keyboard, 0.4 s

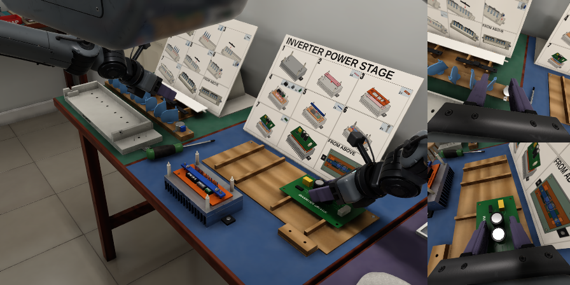R 241 563 735, -46 64 61, 80 0 60, 44. L -141 473 1077, 53 64 55, 72 0 -70, 42. Base. Camera 601, 0 51 86, 100 1 0

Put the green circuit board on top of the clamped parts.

R> x44
